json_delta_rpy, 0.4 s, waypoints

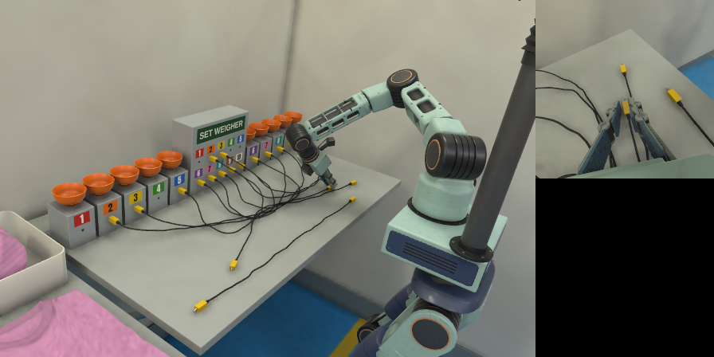R 450 -266 852, -17 -68 -71, -97 24 0, 18. Camera -142 1078 1518, 49 -76 -42, -81 -58 11

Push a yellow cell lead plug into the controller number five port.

{"arm": {"position": {"x": 0.3, "y": 0.0, "z": -3.8}, "rotation": {"roll": 0.0, "pitch": -0.1, "yaw": 0.1}}}
